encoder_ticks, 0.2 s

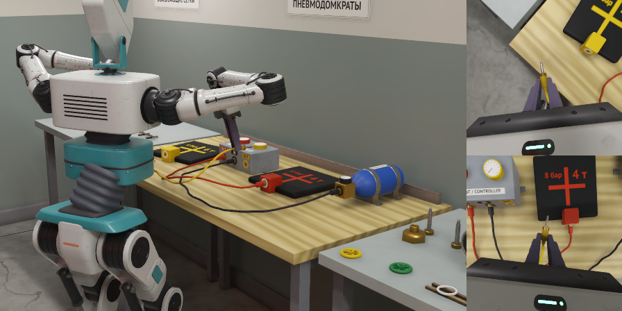R joints 116 67 -105 133 -92 94 -77, 376 -303 149, 20 -17 -96, -64 -77 0, 16. L joints 124 54 -116 130 -88 81 -85, 401 236 150, 24 10 -96, 39 -92 0, 16. Torso joints 295. Base. Camera -1674 -1304 708, 87 43 -25, 44 -90 0
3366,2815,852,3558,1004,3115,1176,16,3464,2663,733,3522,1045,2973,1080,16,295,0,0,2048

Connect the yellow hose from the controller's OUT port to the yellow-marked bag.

3365,2818,852,3558,1003,3114,1173,0,3464,2659,733,3520,1047,2974,1079,0,295,-1,0,2069
